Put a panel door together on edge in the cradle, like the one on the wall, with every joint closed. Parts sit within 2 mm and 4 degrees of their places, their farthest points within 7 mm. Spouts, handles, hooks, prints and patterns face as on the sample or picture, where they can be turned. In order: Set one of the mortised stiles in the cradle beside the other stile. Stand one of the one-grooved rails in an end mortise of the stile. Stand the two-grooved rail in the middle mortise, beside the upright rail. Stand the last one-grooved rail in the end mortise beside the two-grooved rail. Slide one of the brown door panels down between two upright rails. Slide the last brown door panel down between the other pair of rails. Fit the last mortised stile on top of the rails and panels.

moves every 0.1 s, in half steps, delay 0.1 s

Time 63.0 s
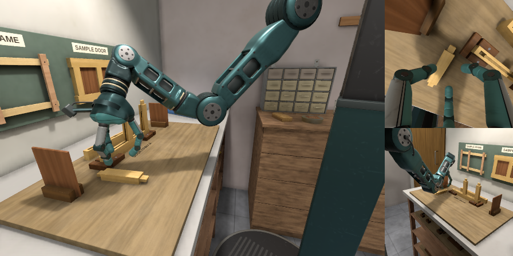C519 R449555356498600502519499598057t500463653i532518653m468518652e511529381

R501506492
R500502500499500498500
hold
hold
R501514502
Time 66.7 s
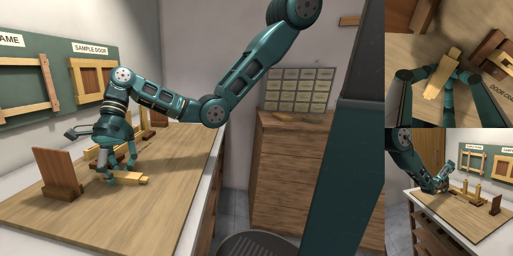C519 R449567356500600500519500598023t500463653i509505654m491505654e514531382

Rt500522492i478487483m523487483
Ri479488485
hold
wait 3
R500500503
hold
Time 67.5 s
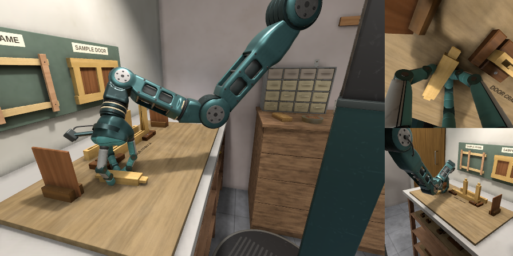C519 R449568356500600500519500598018t500464653i506504651m493504652e514532382

R500500503
R501500502
R503500503
R501500504
hold
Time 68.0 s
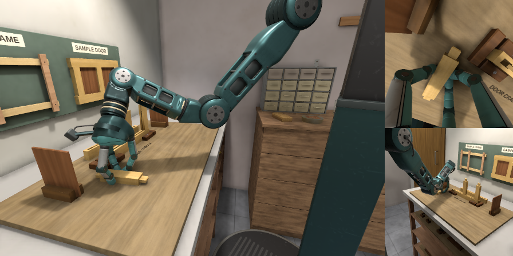C519 R449568357500600500519500598018t500464653i506504651m493504652e514532382

R500500503
hold
R500500503
R501500504
hold
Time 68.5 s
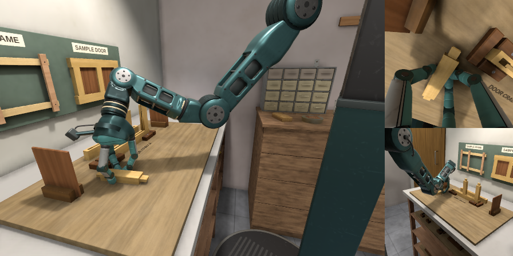C519 R449568357500600500519500598018t500464653i506504651m493504652e514532382

hold
hold
R500484500
R500464500501500502500
R498440501501500507500
R497428505503500513500m520488486
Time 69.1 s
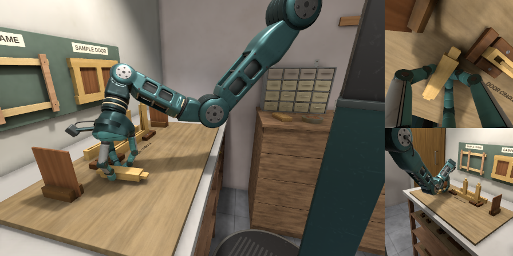C519 R449563358499600501519499598018t500463653i506504651m493504652e513531382

R493436511504500523500
R490454513506500532500
R490470516506500535500
R490476516505500537500
R490480516505500537500
